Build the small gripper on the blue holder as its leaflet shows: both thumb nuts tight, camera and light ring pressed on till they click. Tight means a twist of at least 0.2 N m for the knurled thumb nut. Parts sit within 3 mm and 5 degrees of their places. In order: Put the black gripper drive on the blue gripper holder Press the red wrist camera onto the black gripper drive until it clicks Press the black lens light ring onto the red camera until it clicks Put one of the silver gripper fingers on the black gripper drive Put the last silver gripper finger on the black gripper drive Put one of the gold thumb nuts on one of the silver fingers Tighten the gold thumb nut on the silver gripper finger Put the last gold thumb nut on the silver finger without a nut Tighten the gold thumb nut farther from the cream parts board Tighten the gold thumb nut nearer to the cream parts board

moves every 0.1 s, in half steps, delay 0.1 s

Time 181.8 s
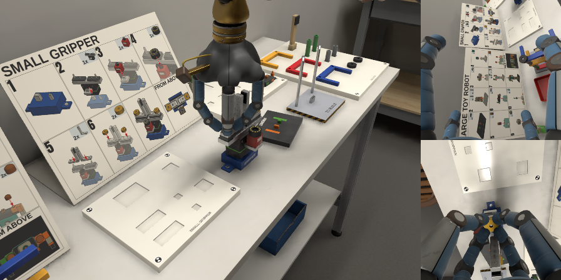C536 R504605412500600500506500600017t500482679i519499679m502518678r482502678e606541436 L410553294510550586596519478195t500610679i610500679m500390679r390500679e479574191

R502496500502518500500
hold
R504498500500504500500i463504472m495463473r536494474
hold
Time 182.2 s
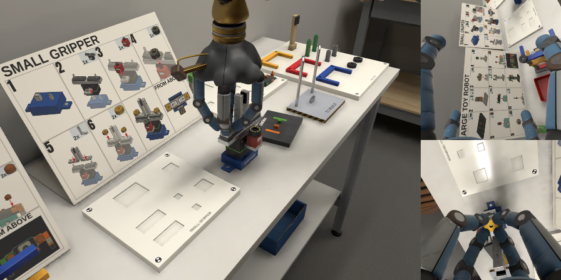C536 R504605412500600500517500599017t500482679i519499679m502519678r482502678e606540436 L410553294510550586596519478195t500610679i610500679m500390679r390500679e479574191

hold
R502496502
hold
Rm494463473r536493474
hold
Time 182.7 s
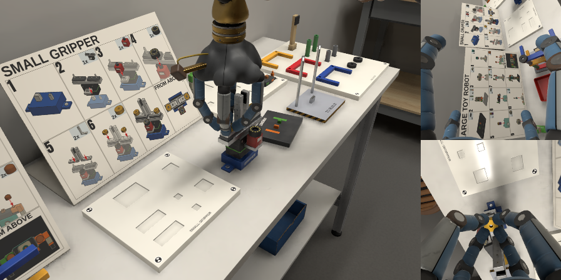C536 R504605412500600500518500598017t500482679i519499678m502518678r482502678e606541436 L410553294510550586596519478195t500610679i610500679m500390679r390500679e479574191

Rt500521488i470503480m496471481r528496482
Rt500507497i489501495m499489495r510498495
Rt500499500i501500500m501500500r500501500
R504494500i501500500m500501500r499500500
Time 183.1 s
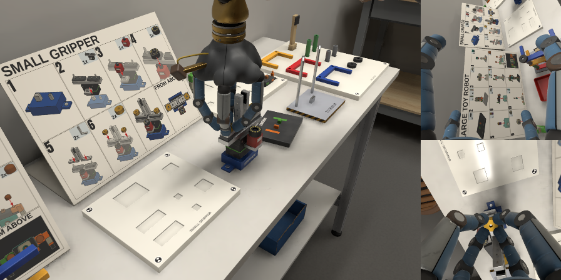C536 R504605412500600500518500598019t500481679i519499679m501519679r481501679e606540436 L410553294510550586596519478195t500610679i610500679m500390679r390500679e479574191

Rt500499499i501500499m500502499r499500499
Rt500499499i501500499m500502499r499500499
Rt500495499i505501499m500505499r495500499
Rt500491499i508501499m499507500r491499500
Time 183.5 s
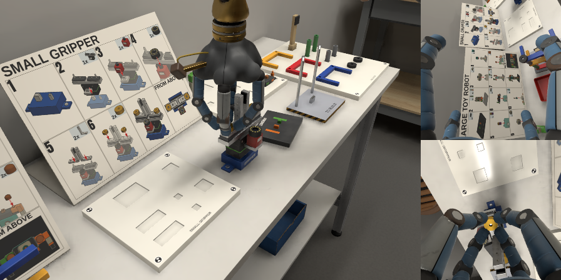C536 R504604412500600500518500598024t500478679i522499679m502522678r479502678e606540436 L409553294510550586596519478195t500610679i610500679m500390679r390500679e479574191

R502498500500494500500t500493500i507501500m499506501r493499501
R502500500500470500500t500497500m499504501r496499501
R504500500500444500500i501500501e494488501
R504500500500432500500m499501500
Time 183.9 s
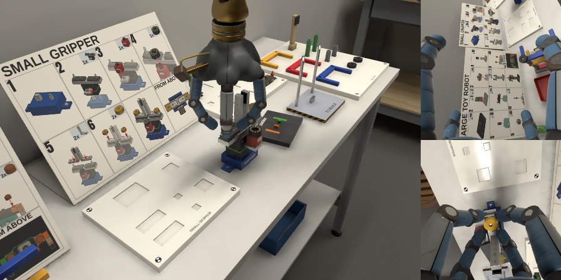C536 R504605412500600500502500600037t500471679i529500678m501528679r472501679e605540436 L410553294510550586596519478195t500610679i610500679m500390679r390500679e479574191

R502498502500436502500t500502500i498500500m499498500r503499500
R502500500500462502500t500504500i495500500m500495500r505500500
R504500500500488500500t500504500r505500500
Rt500504500i495500500m500495500r505500500
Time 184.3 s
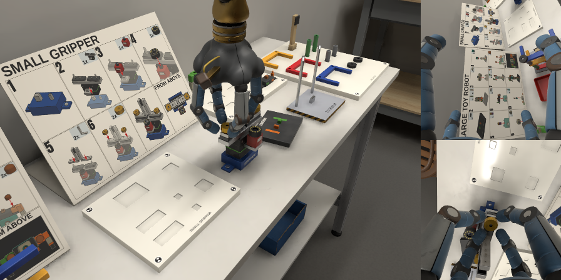C536 R504605412500600500465500594032t500474679i526500679m500526679r475500679e606538437 L410553294510550586596519478195t500610679i610500679m500390679r390500679e479574191

Rt500504500i495500500m500495500r505500500
Rt500504500i495500500m500495500r505500500
Rt500504500i495500500m500495500r506500500
Rt500504500i499500499m500500499r501500499
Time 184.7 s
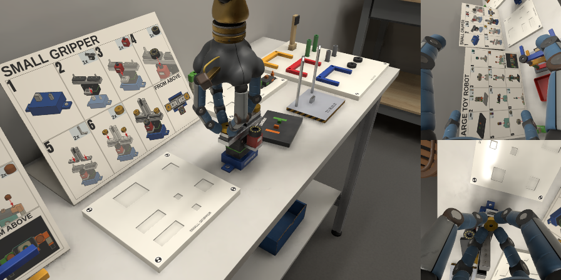C536 R504605412500600500465500594023t500478679i522500680m500521680r479500680e606538437 L410553294510550586596519478195t500610679i610500679m500390679r390500679e479574191

R502500500t500505497i490500495m500490495r510500495
R502500500500508500500t500515491i475500485m500475485r524500485e494496499
R502498502500514500500t500523484i464500474m500463474r537500474
R502498500500516500500t500525483i462501472m499462472r539499471
R502498500500518500500i463503473m498463473r538498472
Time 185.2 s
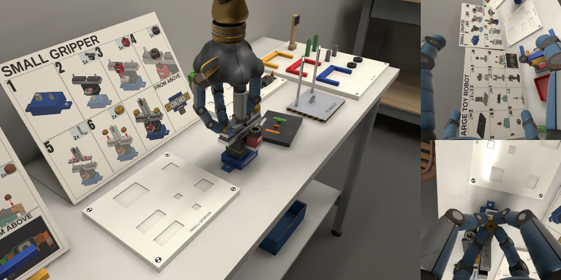C536 R504605412500600500470500595019t500480678i520498678m501519678r481501679e605537437 L410553294510550586596519478195t500610679i610500679m500390679r390500679e479574191

R502496500500518502500r537497473
R502496500500518502500i463504473m496463473
R502496500500518500500r537496473
R502496500500518500500
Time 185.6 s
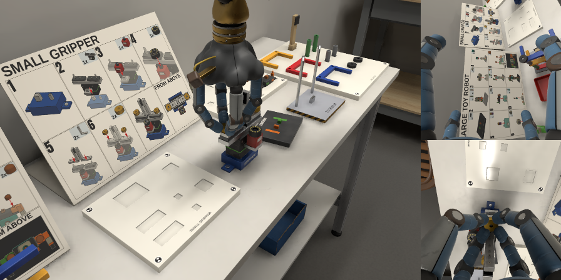C536 R504605412500600500483500598018t500481677i519498678m502519678r482502678e606539436 L410553294510550586596519478195t500610679i610500679m500390679r390500679e479574191

R502496500500520500500
R502496500500520500500i463505473r537495472e496498498
R502498500500518502500
R502496500500518502500i463507473m495463473
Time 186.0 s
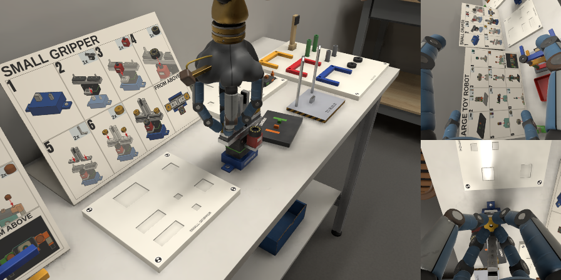C536 R504605412500600500496500600019t500481677i519497678m503519678r482503678e605539436 L410553294510550586596519478195t500610679i610500679m500390679r390500679e479574191

R502496500500520500500
R502498500500520500500i463509473m494463473r537493473
R502496500500518500500
R504496500500516500500m493463473r538491472
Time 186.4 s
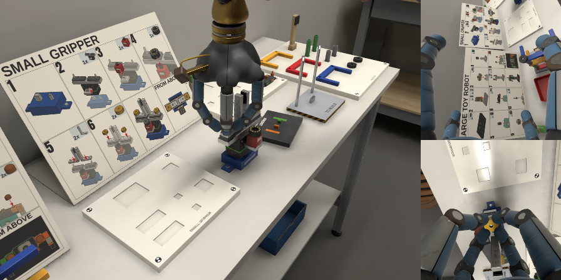C536 R504605412500600500510500599018t500481677i519497678m503519678r481503678e606540436 L410553294510550586596519478195t500610679i610500679m500390679r390500679e479574191

R504498500500510500500
Rt500523485i463511473m492463473r538490472
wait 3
Ri463512473m491463472r538489471
hold
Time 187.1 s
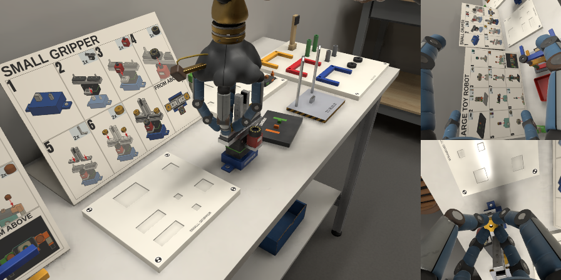C536 R504605412500600500517500599018t500482677i519497678m503519678r481503678e605541436 L409553294510550586596519478195t500610679i610500679m500390679r390500679e479574191

hold
R504496502t500512493i480504488m496479488r520500488
Rt500499500i501495501m504500501r500504501
R504496500i503495501m504501500r498505501
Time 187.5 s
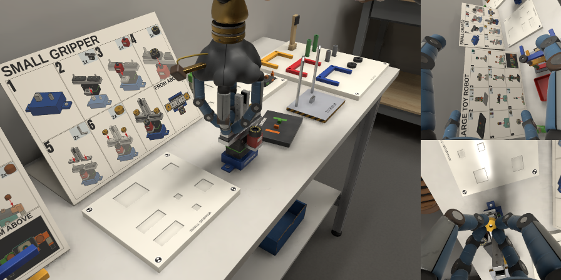C536 R504605412500600500517500599017t500482677i517508677m497519678r482493678e605541436 L409553294510550586596519478195t500610679i610500679m500390679r390500679e479574191

Rt500499500i503496501m504502500r498504501
R502498500t500499499i502496499m503502499r498504499
Rt500498500i503496500m502503500r497504500
Rt500493500i508495500m500507500r491505499
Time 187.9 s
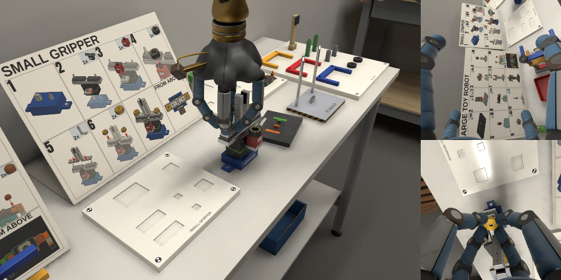C536 R504604412500600500517500598023t500479677i521503678m502521678r479498679e605541436 L410553294510550586596519478195t500610679i610500679m500390679r390500679e479574191

Rt500493501i507498501m498507500r493502500
Rt500496501r495500500
Rt500499501
hold
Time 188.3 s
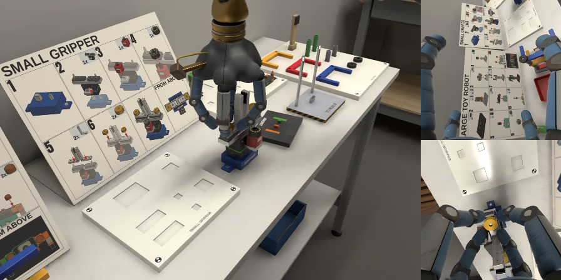C536 R504604412500600500517500598036t500472678i528499679m501528678r472501678e605541436 L410553294510550586596519478195t500610679i610500679m500390679r390500679e479574191

Rt500499500r499499500
Ri500501500
R504498500500488500500
R504496500500474500500e498488502
R502496500500468502500
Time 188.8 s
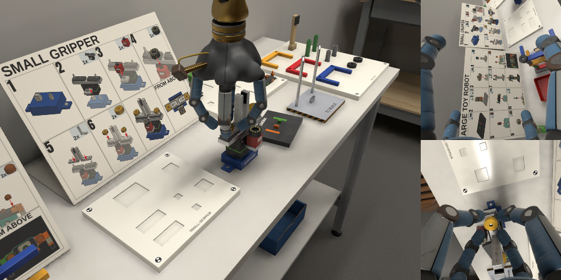C536 R504604412500600500511500599038t500471678i528500679m501529678r471500678e605540436 L410553294510550586596519478195t500610679i610500679m500390679r390500679e479574191

R502494502500470502500t500496500i504500500m499504500r496500500
R504484502500484500500t500491500i510500500m499509500r491500500
R504468500500496500500t500486500i515500500m500514500r486500500
R506444499502500504500t500484500i517500500m500517500r483500500e503474506
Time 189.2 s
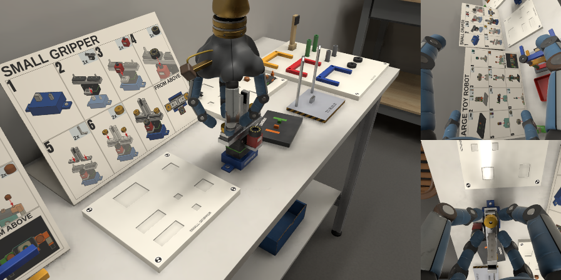C536 R504602412500600500494499600050t500465678i534500679m500534678r466500678e606538437 L410553294510550586596519478195t500610679i610500679m500390679r390500679e479574191

R512422501505504509500t500483500i518500500m500518500r482500500e517464512
R522408502510506517500t500483500i518500500m500519500r482500500e534462516
R530404503517508524500t500483500i519500500m500519500r482500500e553460520
R538404502522512534500t500485500i517500500m500517500r483500500e569468521
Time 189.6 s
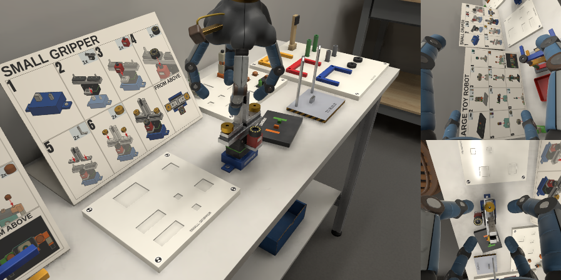C536 R506584412490599507497492600094t500443679i556500679m500556678r444500679e611531439 L409553294510550586596519478195t500610679i610500679m500390679r390500679e479574191

R545408503523514542500i511500500e580480517
R549414503523514546500e592488516
R549420505525514547500
R545430505523514548500
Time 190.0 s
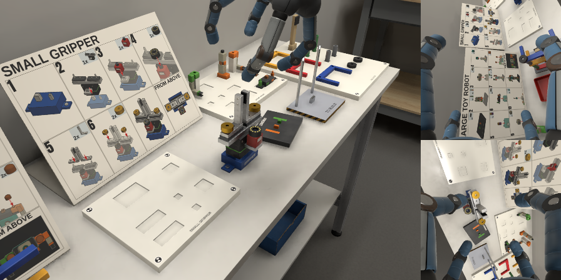C536 R515564413460588528513476596119t500431679i569500679m500570678r431500678e629525444 L410553294510550586596519478195t500610679i610500679m500390679r390500679e479574191

R541444504519512542500
R530470503513508531500e554524498
R518490502508504519500
R508498501505502509500
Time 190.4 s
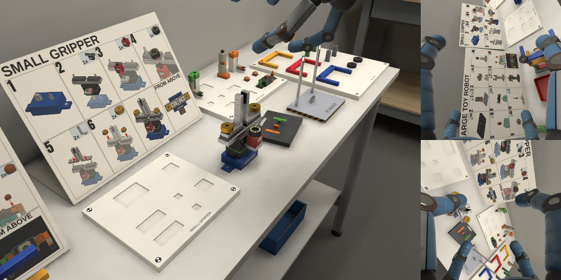C536 R522553414441569542528469591119t500431679i569500679m500570678r430500678e645528444 L410552294510550586596519478195t500610679i610500679m500390679r390500679e479574191

hold
hold
hold
hold
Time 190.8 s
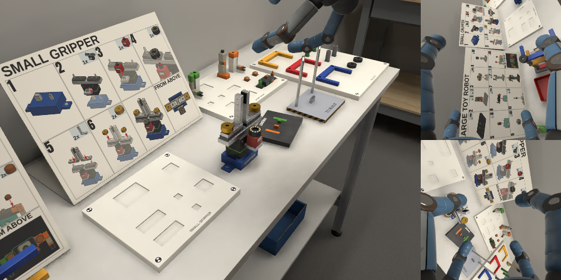C536 R522553415439567543530469590119t500431679i569500679m500570678r430500678e647530444 L409553294510550586596519478195t500610679i610500679m500390679r390500679e479574191

hold
hold
hold
hold
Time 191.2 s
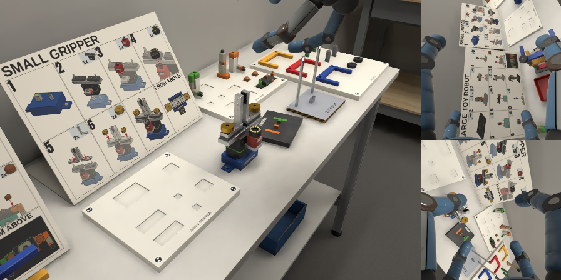C536 R522553415439567543530469590119t500431679i569500679m500570678r430500678e647530444 L410553294510550586596519478195t500610679i610500679m500390679r390500679e479574191

hold
hold
hold
hold
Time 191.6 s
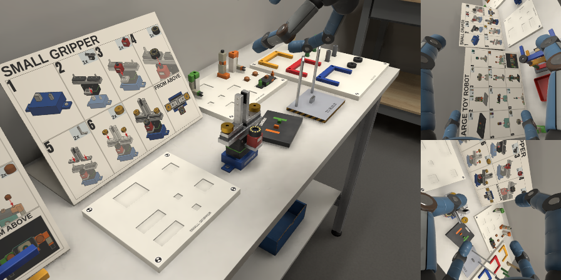C536 R522553415439567543530469590119t500431679i569500679m500570678r430500678e647530444 L410553294510550586596519478195t500610679i610500679m500390679r390500679e479574191

done
